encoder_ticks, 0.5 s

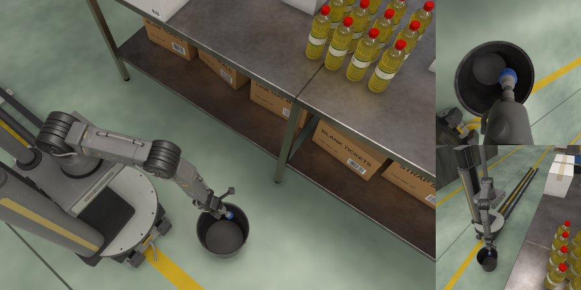R joints 65 89 2 81 3 -20 114, 293 -470 321, 22 -44 -87, -10 -90 43, 0. Torso joints 274. Base. Camera -15 -753 1779, 33 32 -89, 62 -78 -5
2792,3063,2071,2970,2078,1824,3348,0,274,0,0,2048

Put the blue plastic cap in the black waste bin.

2819,3304,2060,2666,2068,1883,3330,0,275,0,0,2048
